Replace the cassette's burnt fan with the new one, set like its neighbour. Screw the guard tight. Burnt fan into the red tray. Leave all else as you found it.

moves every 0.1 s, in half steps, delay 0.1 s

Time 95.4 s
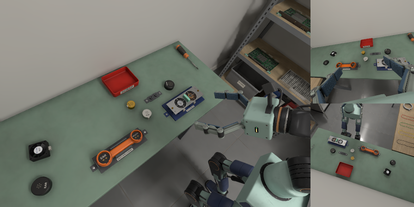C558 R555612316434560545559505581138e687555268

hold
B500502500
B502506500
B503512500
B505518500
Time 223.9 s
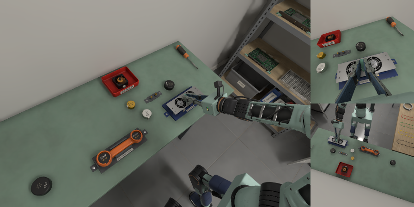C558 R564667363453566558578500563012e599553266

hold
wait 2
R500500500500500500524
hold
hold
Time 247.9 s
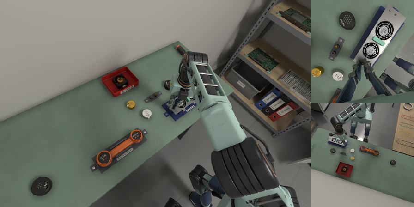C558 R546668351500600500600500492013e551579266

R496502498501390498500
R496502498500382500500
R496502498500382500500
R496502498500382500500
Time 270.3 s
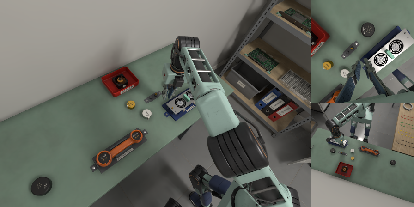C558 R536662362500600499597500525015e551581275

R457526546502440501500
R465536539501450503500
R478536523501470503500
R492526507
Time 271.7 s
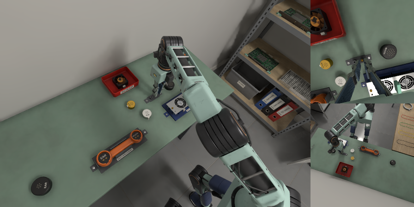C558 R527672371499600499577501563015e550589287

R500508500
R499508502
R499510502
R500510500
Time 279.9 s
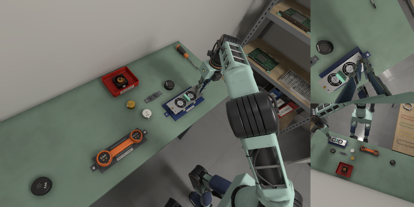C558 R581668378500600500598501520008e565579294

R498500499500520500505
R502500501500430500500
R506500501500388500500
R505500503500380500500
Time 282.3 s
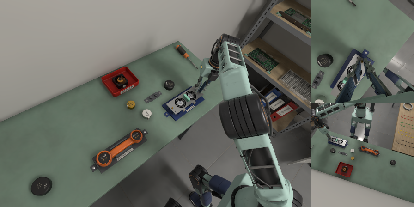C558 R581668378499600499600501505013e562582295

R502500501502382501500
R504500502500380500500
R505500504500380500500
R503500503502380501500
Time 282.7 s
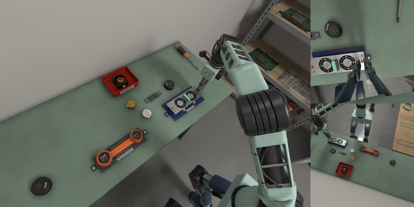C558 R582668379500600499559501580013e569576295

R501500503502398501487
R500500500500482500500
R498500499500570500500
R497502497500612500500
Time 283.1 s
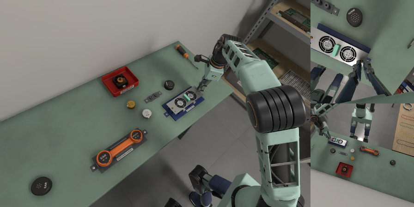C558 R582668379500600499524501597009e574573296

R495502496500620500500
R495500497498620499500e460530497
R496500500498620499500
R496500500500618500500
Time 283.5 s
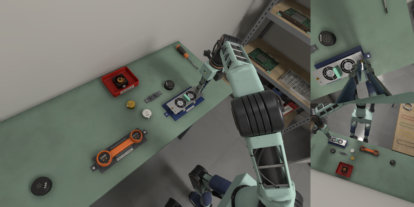C558 R581668378500600499591501541008e567578295

R496500500500600500510
R499500502500520500506
R502500501500432500500
R506502501500388500500
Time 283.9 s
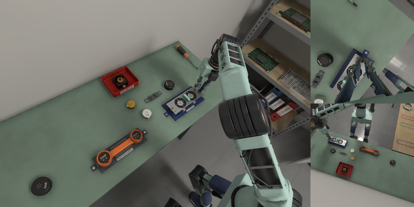C558 R581668378499600499600501505014e562582295

R504500502502382501500
R503500503502382501500
R503500503501382498500e527482504
R503500503501380498500
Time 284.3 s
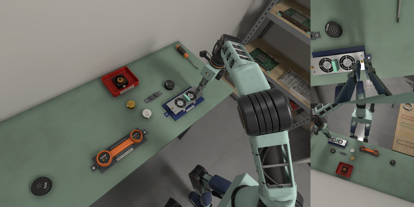C558 R582668379499600499560501580014e570576295

R501500503500396500486
R500500500499480502500
R498500499500568500500
R497502497500612500500
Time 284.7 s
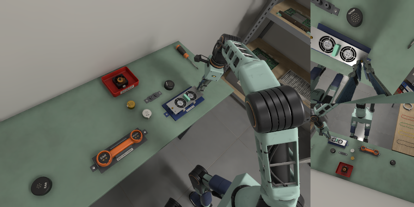C558 R582668379500600499524501597009e574573296

R497502497500620500500
R495500497500622500500
R496500498498618499500
R496500500500618500500
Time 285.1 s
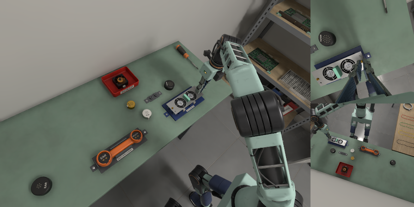C558 R581668378500600499591501542008e567578294

R496500500500604500510
R499500502500520500505e488510501
R504500502500430500500
R504502500500388500500
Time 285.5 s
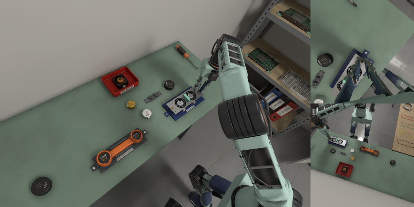C558 R581668378499600499600501504015e562582295

R504500500501380498500
R503500503503380499500
R503500503500380500500
R503500503500380500500
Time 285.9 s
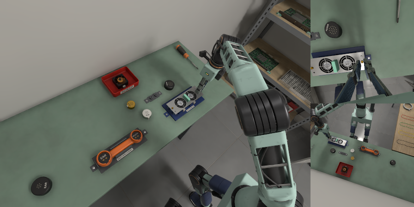C558 R581668378500600500559500580013e568576295

R500500504500398500487
R500500500500480500500
R501500498500568500500
R497502497500610500500
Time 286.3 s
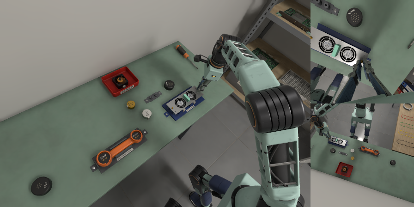C558 R582668379500600499525501597009e574573296

R497502497500620500500
R496502498500620500500
R496502498500618500500e460532497
R496502498498618499500
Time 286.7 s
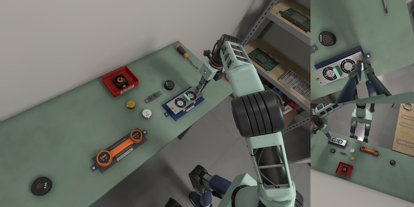C558 R581668378499600499591501542008e567578295

R496502500498612499500
R497502501500570500500
hold
hold
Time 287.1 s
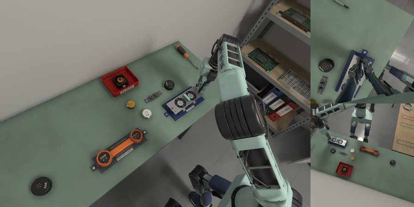C558 R581668378499600499598500479008e560583295

hold
R502500501500450500510
R503500499500402500505
R504502502500382500500
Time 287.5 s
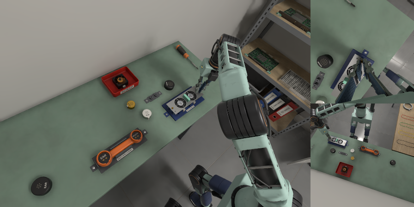C558 R581668378500600499600500504012e561582295

R504500502500382500500
R503500503502380501500
R503500503502382501500
R503500503500382500500
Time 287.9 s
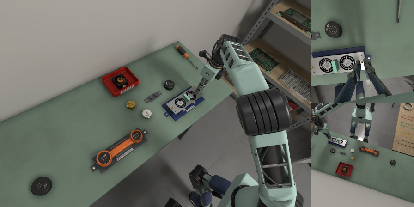C558 R582668379500600499560501580013e569576295

R502500505500398500487
R500500500500478500500
R499502497500568500500e474514495
R497502497500612500500
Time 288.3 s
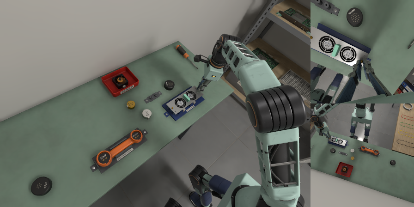C558 R582668379500600499525501597008e574573296

R497500497500618500500
R496500498500622500500
R496500498500622500500
R496502498498618499500
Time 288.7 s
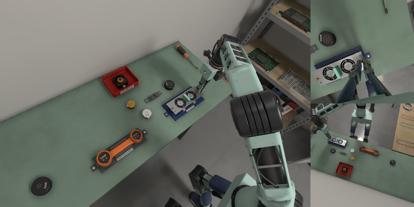C558 R581668378499600499591501542008e566578295

R496502500498600499510
R498500499500522500506
R502500501500432500500
R504500502500388500500
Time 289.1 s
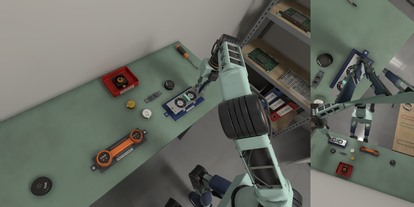C558 R581668378499600499600501504013e562582294

R504500502500380500500
R503500503502380501500e530478501
R503500503502380501500
R502502505500382500500
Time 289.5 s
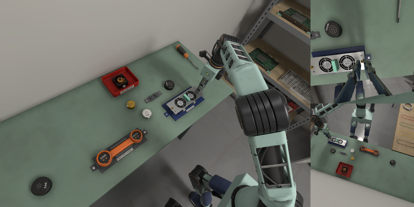C558 R582668378500600499559501581014e569577295

R500502504500398500486
R500502500500480500500
R498502495500570500500
R497502497500610500500
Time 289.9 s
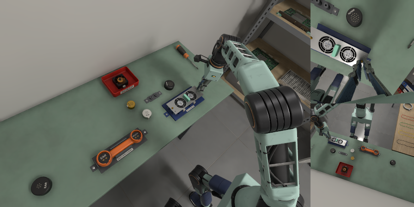C558 R582668379500600499525501597009e573574296

R497502497500618500500
R496502498500618500500
R496500498500620500500
R496500498498620499500
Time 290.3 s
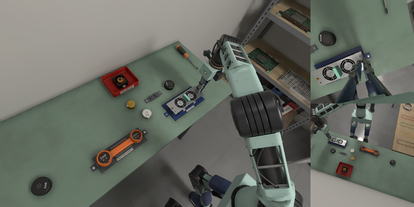C558 R581668378500600499591501543008e567578295

R496500500498604499510
R500500500500520500505
R503500499500430500500
R506500501500388500500e528476502
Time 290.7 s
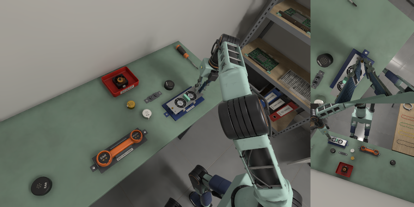C558 R581668378500600499600500504013e562582295

R503500503500380500500
R501500503502380501500
R503500503502380501500
R503500503500380500500
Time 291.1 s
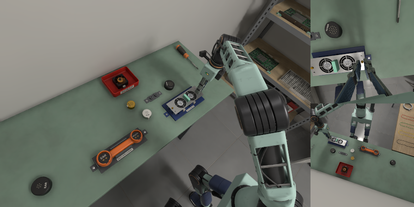C558 R581668379500600499559501580013e569577295

R503500503500398500487
R502502501500478500500
R499502497500568500500
R495502496500612500500
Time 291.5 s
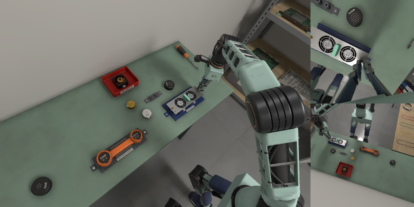C558 R582668379500600499524501597008e574573296

R495502497500622500500
R495502497500622500500
R494502499500620500500e459532499
R496502500498622499500
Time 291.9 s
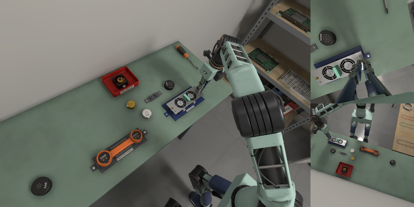C558 R581668378500600499590501543008e567578294

R495502502498614499500
R497502503500570500500
hold
R499502502
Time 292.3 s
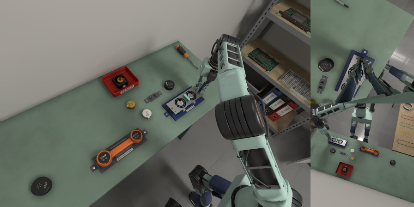C558 R581668378499600499598500480008e560584295

R499502502500502500500
hold
hold
R502500501502450501510
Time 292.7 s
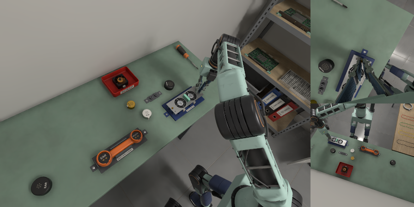C558 R581668378499600499598500479008e560584295

R504500502502400501506
R504500502502380501500
R504502502501382498500
R503500503501380498500
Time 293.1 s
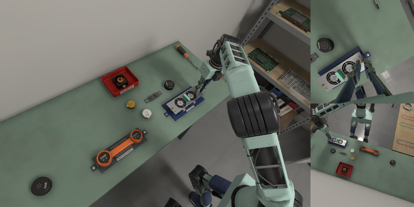C558 R581668378499600499588501547014e565579295

R505500504500382500500
R503500503499382502500
R501500503502398501486
R499502502502480501500e498500499
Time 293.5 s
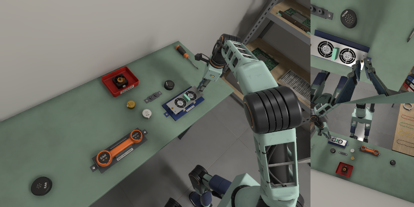C558 R582668379500600499521501598014e573574296

R499502497500568500500
R497504497498612499500
R495502496500622500500
R495502497500620500500
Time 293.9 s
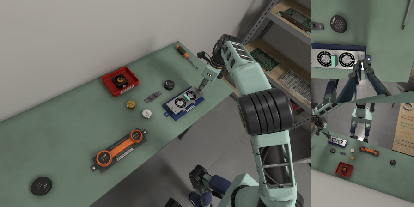C558 R582668378500600499563501578008e570576295

R495502497498622499500
R496502500498620499500
R496502500500604500510
R499502502500520500506
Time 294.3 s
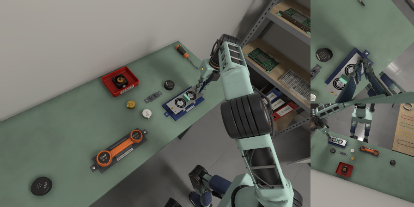C558 R581668378500600499600500501008e563581295

R502502501500434500500
R504502502500390500500
R504500502500380500500
R503500503502378501500
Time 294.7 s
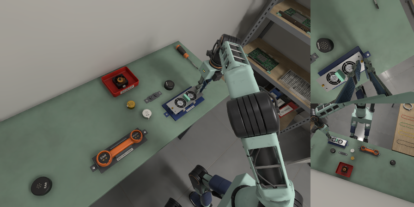C558 R581668378500600499589501546014e565579295

R503500503502382501500
R503500503500382500500e529482504
R502500505500396500486
R500502500500478500500
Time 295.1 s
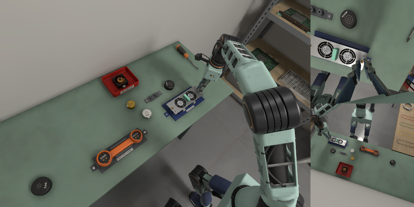C558 R582668379500600499521501598014e572574295

R499502497500570500500
R497502497500612500500
R497502497500620500500
R496502498500618500500
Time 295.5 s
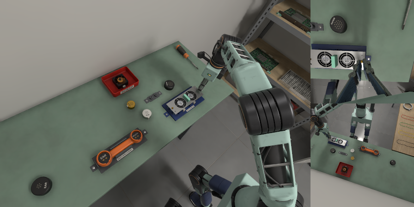C558 R582668378499600499564501577008e570575295

R496502498498618499500
R496502500498620499500
R496502500498604499510
R499500502500518500506e489512499
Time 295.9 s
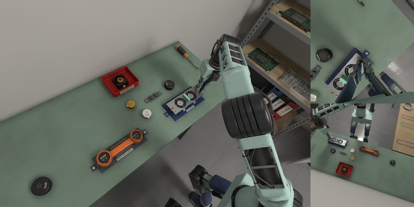C558 R581668378499600499600501500008e563581295

R502500501501432498500
R504500500501390498500
R505500503502382501500
R503500503500380500500
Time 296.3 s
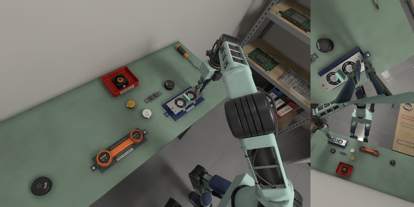C558 R581668378500600499588500547014e564580294

R503500503500382500500
R501500503500380500500
R501500503500396500486
R499502502500478500500
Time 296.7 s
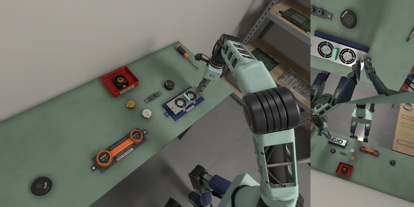C558 R582668379500600499520501598014e572574295

R499502497500570500500
R497502497500612500500
R497502497500622500500
R497502497500620500500
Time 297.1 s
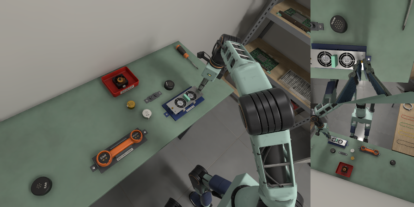C558 R582668379500600499563501578008e570576295

R496502498500620500500
R496502498498618499500e459534499
R496502500498612499500
R498502499498570499500
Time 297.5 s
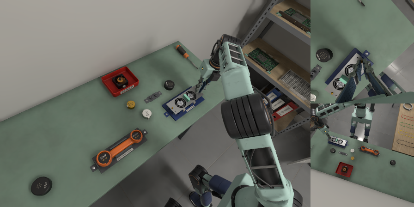C558 R581668378499600499600501500008e563581295

R498502499500526500500
hold
hold
R502500501500450500510
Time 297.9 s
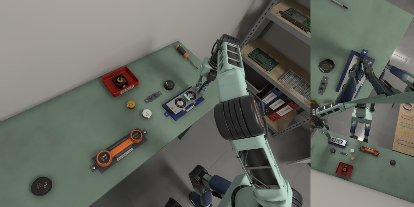C558 R581668378499600499598501479008e560584295

R503500499500400500506
R504500500500382500500
R505500503500382500500
R503500503500382500500
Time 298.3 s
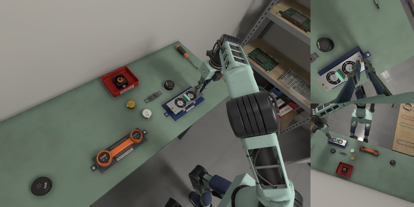C558 R581668378500600499589501546014e565579295

R502500505502380501500
R500500504502380501500
R501500503500398500486
R500502500500480500500
